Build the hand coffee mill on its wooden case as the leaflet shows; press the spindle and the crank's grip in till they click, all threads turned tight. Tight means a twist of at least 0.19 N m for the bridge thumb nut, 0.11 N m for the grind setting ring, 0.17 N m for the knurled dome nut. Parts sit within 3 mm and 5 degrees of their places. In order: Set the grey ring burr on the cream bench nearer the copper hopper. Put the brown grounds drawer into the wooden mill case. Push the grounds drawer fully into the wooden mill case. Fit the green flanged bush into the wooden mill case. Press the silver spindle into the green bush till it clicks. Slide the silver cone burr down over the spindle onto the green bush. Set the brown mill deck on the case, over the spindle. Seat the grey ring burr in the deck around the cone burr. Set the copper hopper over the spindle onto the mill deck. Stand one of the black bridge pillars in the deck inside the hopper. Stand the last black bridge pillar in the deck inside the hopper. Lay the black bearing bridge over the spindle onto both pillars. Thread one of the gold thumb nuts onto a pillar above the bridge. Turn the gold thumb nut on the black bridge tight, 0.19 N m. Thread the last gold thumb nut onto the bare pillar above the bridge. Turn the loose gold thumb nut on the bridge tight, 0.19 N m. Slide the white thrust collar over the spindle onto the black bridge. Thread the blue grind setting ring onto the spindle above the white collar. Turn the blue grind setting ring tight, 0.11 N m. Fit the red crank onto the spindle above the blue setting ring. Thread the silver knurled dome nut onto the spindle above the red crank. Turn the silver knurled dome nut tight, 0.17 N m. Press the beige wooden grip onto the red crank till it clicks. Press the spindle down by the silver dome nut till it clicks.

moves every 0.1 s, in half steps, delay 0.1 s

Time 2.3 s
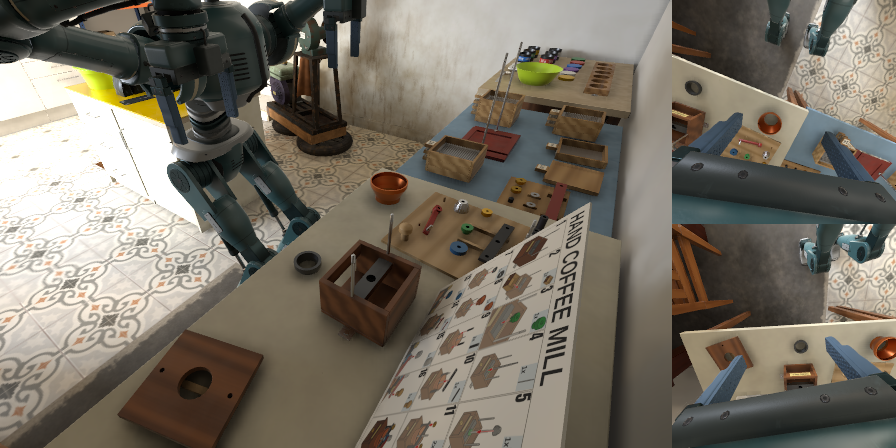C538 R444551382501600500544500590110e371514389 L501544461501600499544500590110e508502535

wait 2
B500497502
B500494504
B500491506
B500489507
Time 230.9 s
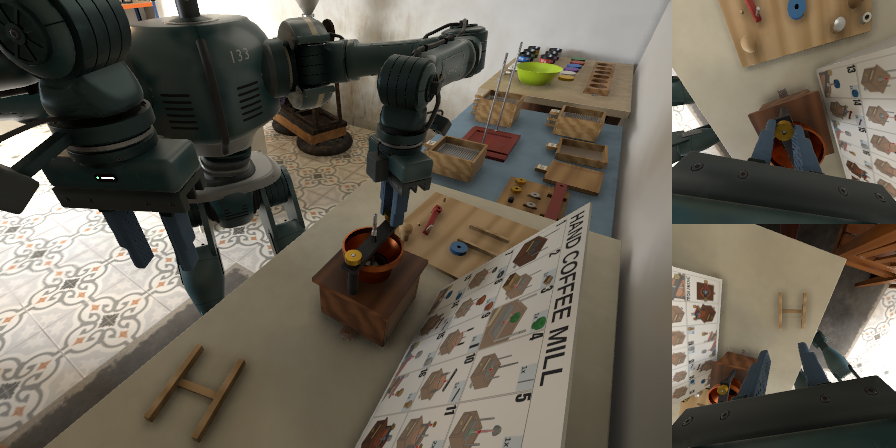C538 R451559313500600500401500510040e379521328 L518583362499600500516500401023e557533427

L504504499500620500500
L504504499500620500500
L504504499498618501500e500506500
L503504498498618501500
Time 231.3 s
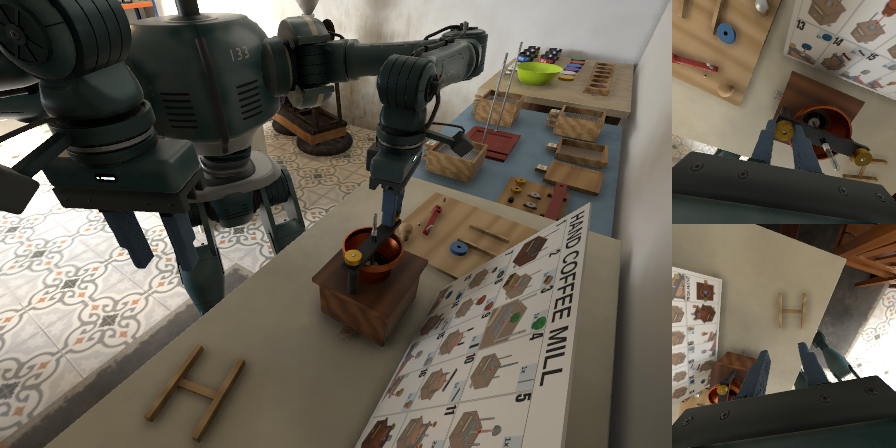C538 R451560313500600500401500511040e379521328 L518583362500600500430500429023e557535427

L503504498500620503500
L503504498500620503500e501504502
L503502498498618501500
L503500498498612501500
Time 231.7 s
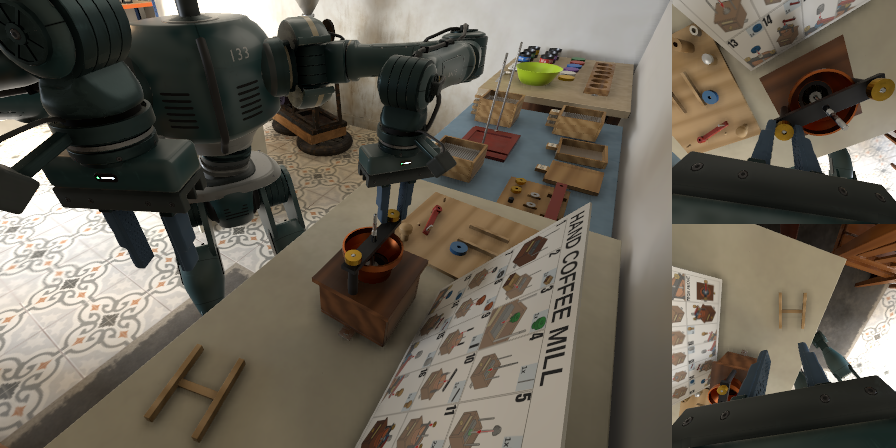C538 R451560313500600500401500511040e379521328 L518583362500600501400500494023e557535427

L502500496498574501500
hold
L500500497
hold
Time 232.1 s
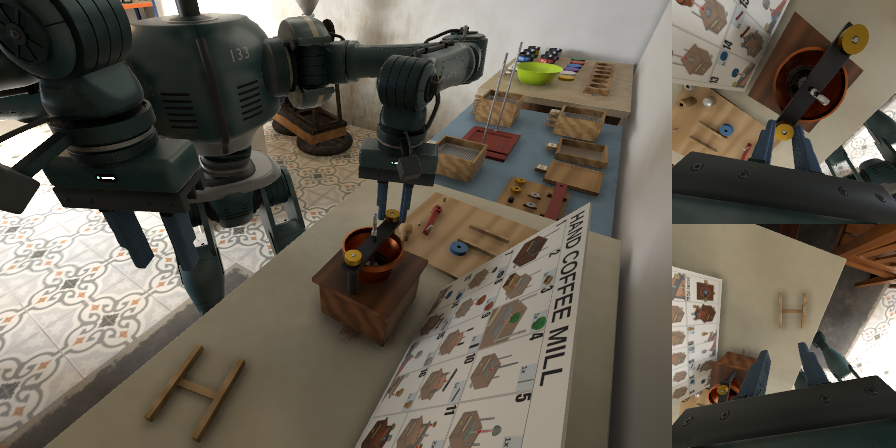C538 R451560313500600500401500511040e379521328 L518583362501600501403500526023e557536426

L500500500500500500500
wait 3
L500500500500500500510
L500500500500500500508
hold
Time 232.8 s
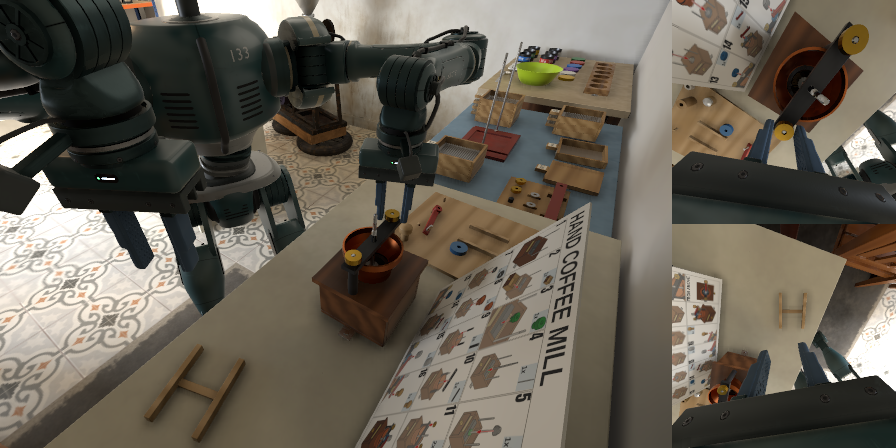C538 R451560313500600500401500511040e379521328 L518583362501600501403500526031e557536426

hold
L500500500500498500500
L500500497498464501500
L500500497500420500500
L502500499500392500500
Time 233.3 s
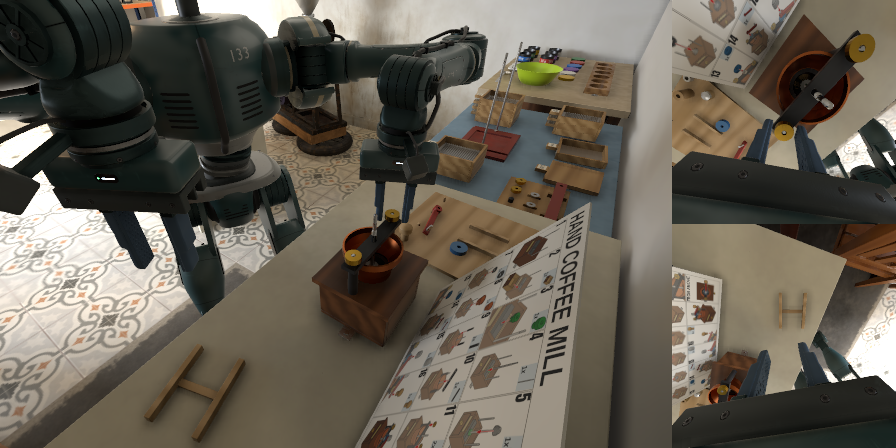C538 R451560313500600500401500511040e379521328 L519583362500600500400500499031e557536426

L500500500502384499500e499492498
L500500500500382497500
L500500500500384497500
L500500500499384498500e500492503
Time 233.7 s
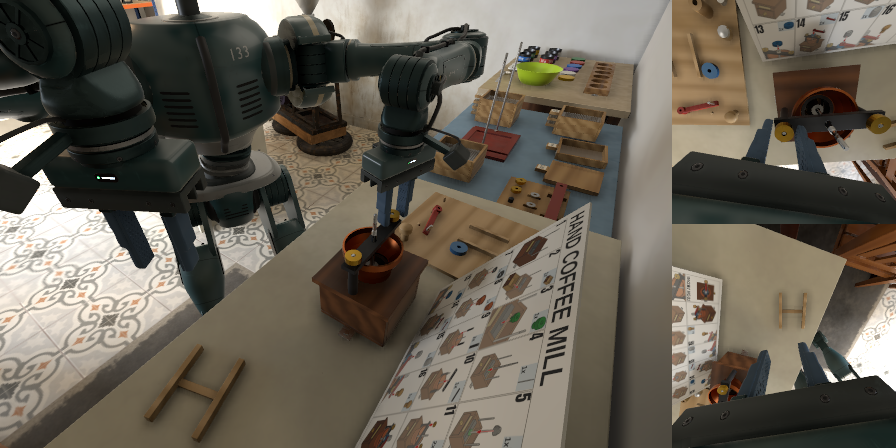C538 R451560313500600500401500511040e379521328 L519583362500600500433500426031e557535426

L500500500500382500500
L500500500502382499500
L500500500502384499500
L500500500500384497500e499492498
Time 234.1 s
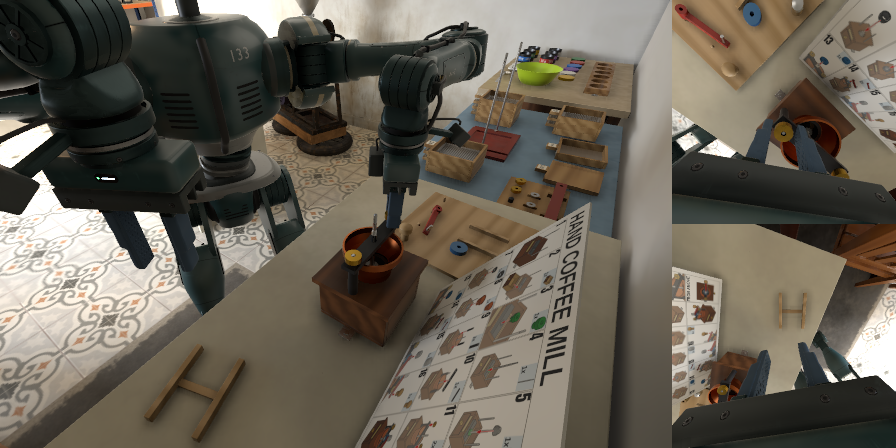C538 R451560313500600500401500511040e379521328 L519583362500600500510501400031e557534427

L500500500499382498500
L500500500499382498500
L500502500502384499500e500492503
L500500500502384499500
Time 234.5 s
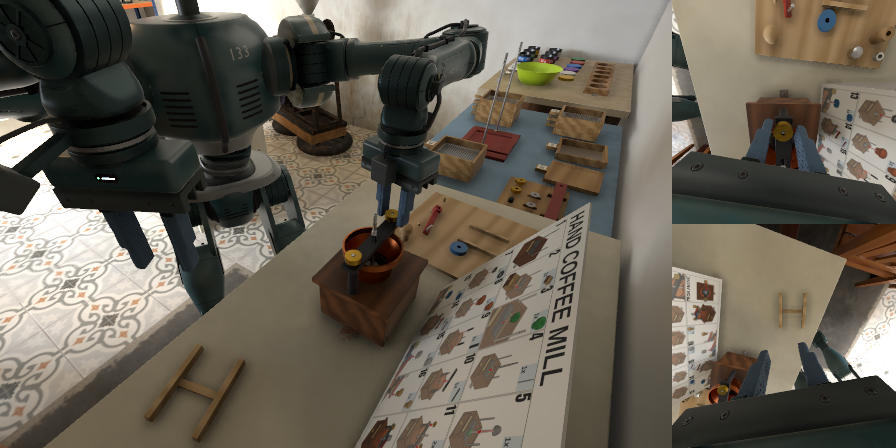C538 R451560313500600500401500511040e379521328 L519584362500600500580500440031e557533427

L500498500502382499500
L498498501500382500500
L500500500499384498500e501490504
L500500500500384497500
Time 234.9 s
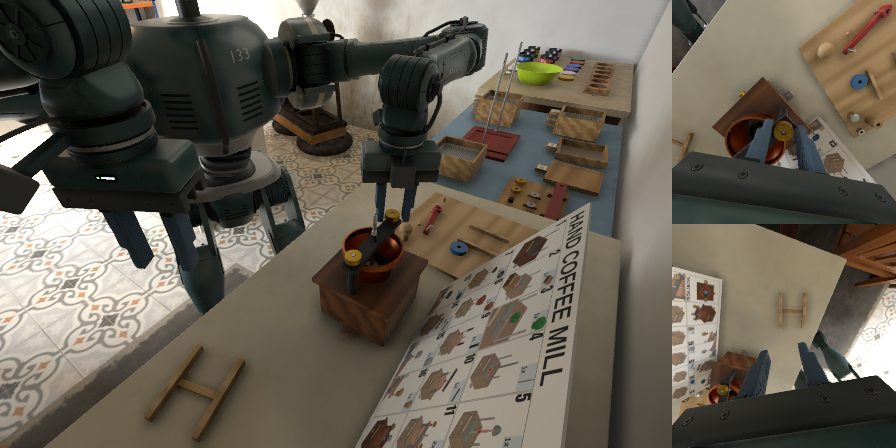C538 R451560313500600500401500510040e379521328 L519583362500600500598500519031e556532427

L500500500502382499500
L500502500500382500500
L500500500500382500500e500492503
L500500500500384497500
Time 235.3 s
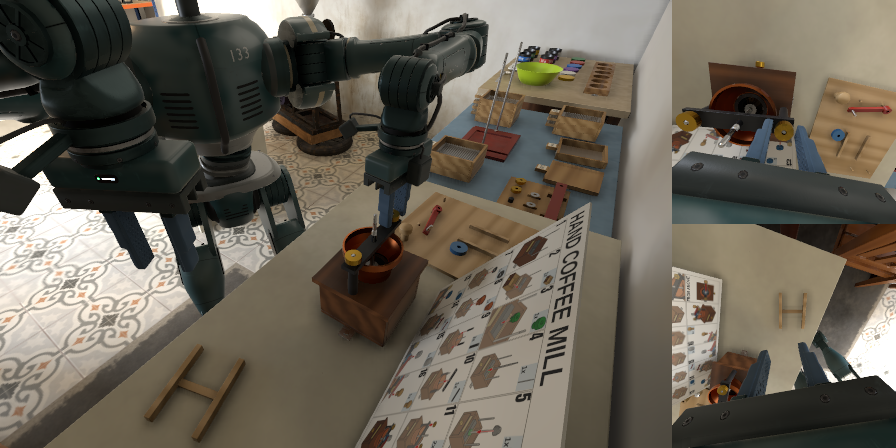C538 R451560313500600500401500511040e379521328 L519583362500600500551500586031e556530427

L500500500500384497500
L500500500499384498500e498492501
L500500500500386500468
L500500500500420500500
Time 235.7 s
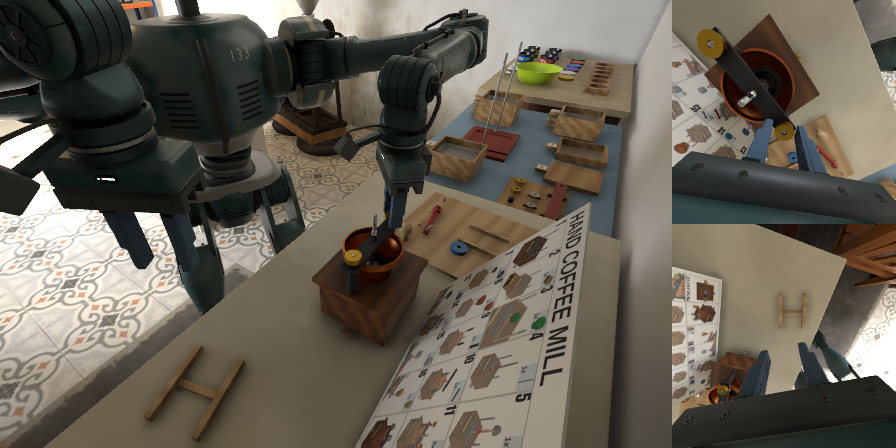C538 R451560313500600500401500511040e379521328 L519583362500600500472500596029e556529427

L500500500500464500500
hold
L502500499500502500500
L502502499500538500500
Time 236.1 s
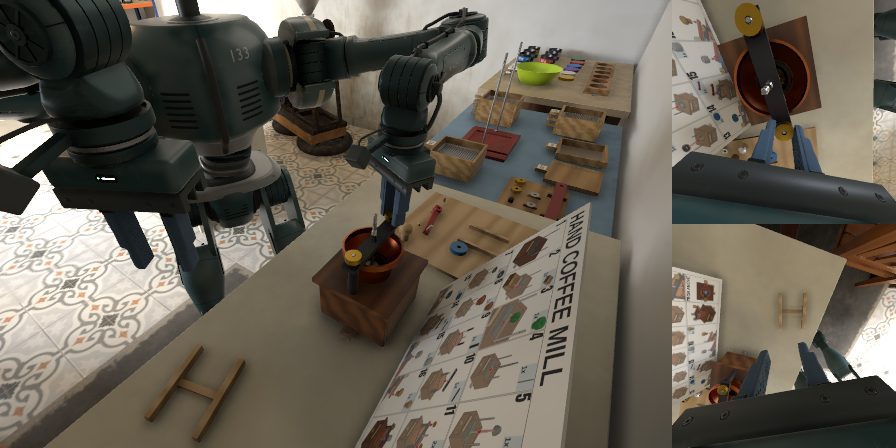C538 R451560313500600500401500511040e379521328 L518583362500600500457500590024e556529427

L502504499500582500500e501500502
L500504500498610501500
L500504500500618503500
L500504500500618503500
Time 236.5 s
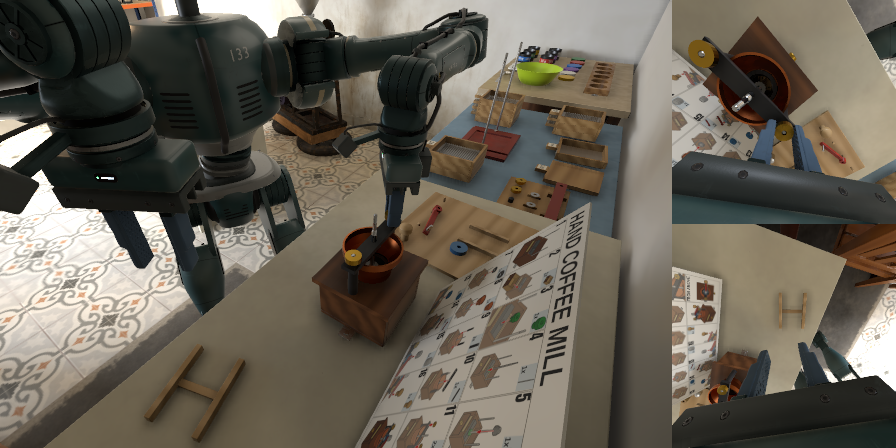C538 R451560313500600500401500511040e379521328 L519583362500600500524500597024e556530427

L500504500498618501500e501506502
L500504500498618501500
L500504500501618502500
L500504500501618502500
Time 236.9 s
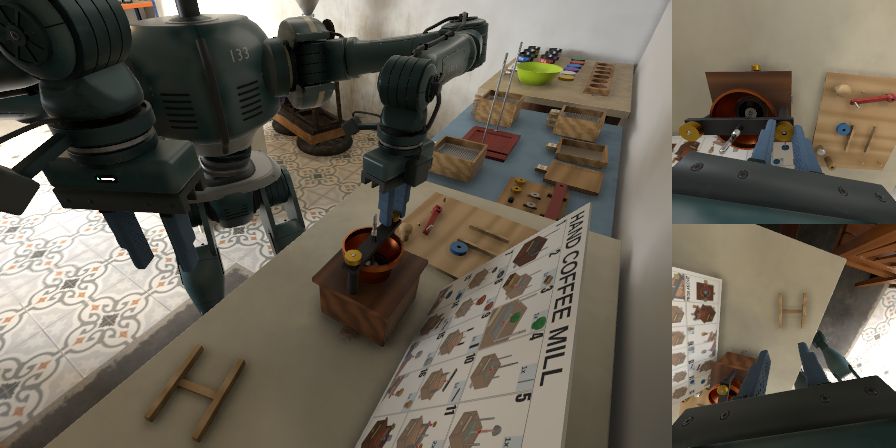C538 R451560313500600500401500511040e379521328 L518583362500600500588500548024e556531427

L500504500500618503500e502504503
L500504500500620503500
L501504502500620503500
L501504502500618503500
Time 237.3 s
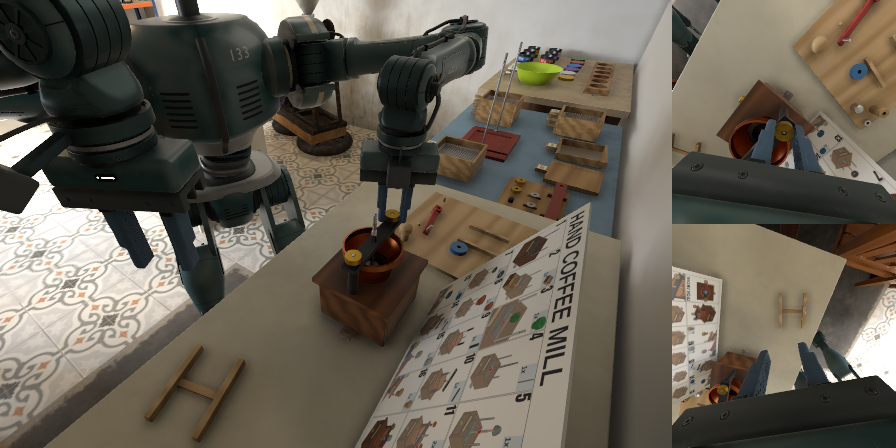C538 R451560313500600500401500510040e379521328 L518584362500600500594500466023e556532427

L501504502500618503500e501506502
L503504500501618502500
L503504500501618502500
L503504500501618502500e501504502
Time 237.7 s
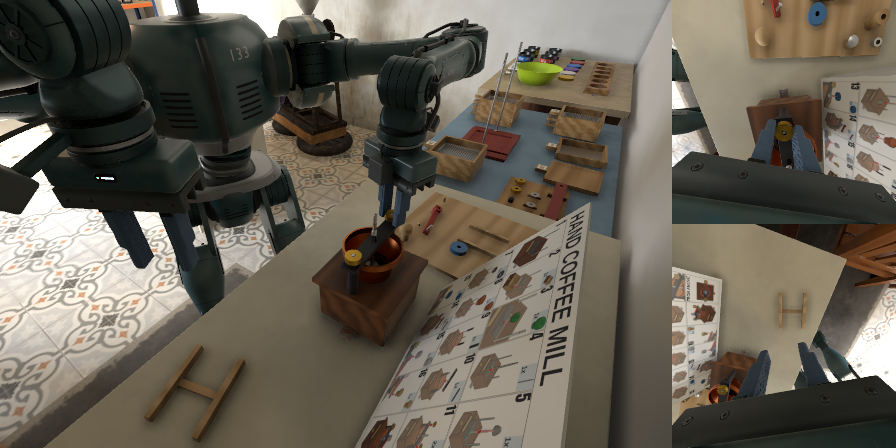C538 R451560313500600500401500511040e379521328 L518584362500600500538500407023e557534427

L503504500501618502500
L503504500501618502500
L502504499501616502500
L502504499501616502500e501502502
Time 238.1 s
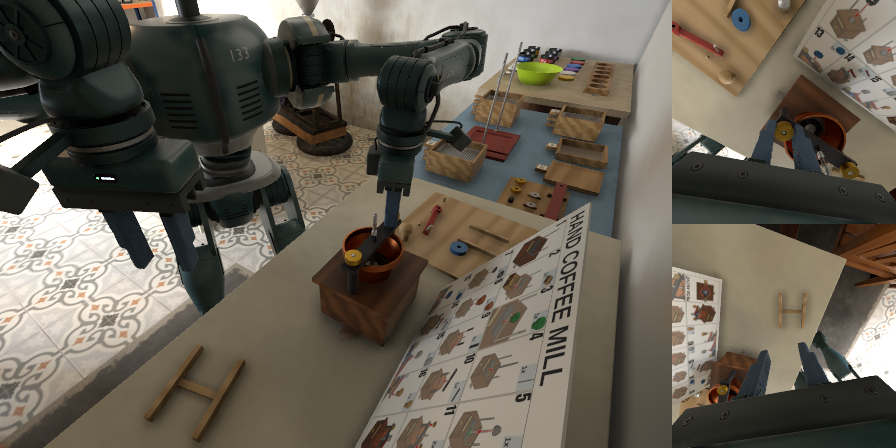C538 R451560313500600500401500511040e379521328 L518584362500600500457500410023e557535427

L502504499500618503500
L502504499500618503500
L502504499498618501500
L502502499498618501500e501502502
